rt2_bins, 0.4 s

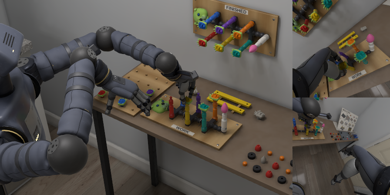R 432 -88 324, 0 0 -100, 100 0 0, 96, tips 15 -12 123, 21 106 124, 4 106 125, -13 107 122, -28 104 102. L 644 194 138, -3 -5 -100, -65 -76 5, 13, tips 15 -27 124, 15 -66 125, 7 -45 63, -10 -43 56, -22 -41 51. Base. Camera 485 -1261 1205, 1 81 -58, 100 -5 -7

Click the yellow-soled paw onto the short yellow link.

0 128 128 128 128 128 128 0 128 128 128 128 128 128 128 128 128 128 128 128 128 128 128 127 129 121 128 129 128 255 128 128 128 128 128 128 128 128 128 128 128 128 128 128 128 128 128 128
